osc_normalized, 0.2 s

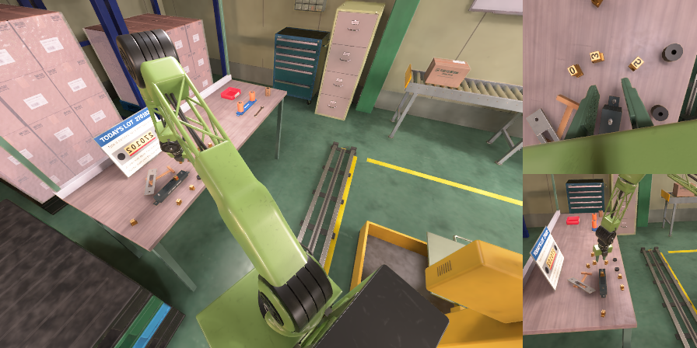R 951 -60 65, 30 -26 -92, -68 -74 -1, 38. Base. Camera 2 145 886, 53 -42 -73, -62 -78 0

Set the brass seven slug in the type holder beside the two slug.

[0.107, -0.188, 0.022, 0.056, -0.020, 0.226, 0.27, 0.000, 0.000, 0.000]
